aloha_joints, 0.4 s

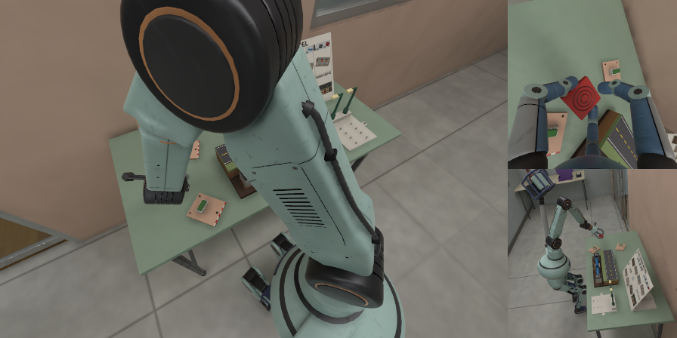R joints -26 18 130 60 -31 29, 474 129 141, 68 -12 -72, 19 -93 33, 42, tips 0 -33 147, 15 9 142, -31 19 146. Torso joints 220. Base. Camera 27 162 704, 40 -37 -84, -68 -73 0
[-0.446, 0.323, 2.268, 1.053, -0.545, 0.514, 0.30, 0.000, -0.033, 0.147, 0.015, 0.009, 0.142, -0.031, 0.019, 0.146, 0.220, 0.000, 0.000, 0.000]

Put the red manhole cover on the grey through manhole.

[-0.443, 0.322, 2.268, 1.050, -0.543, 0.515, 0.19, 0.000, -0.021, 0.143, 0.015, 0.009, 0.142, -0.020, 0.004, 0.141, 0.220, -0.003, -0.014, 0.000]
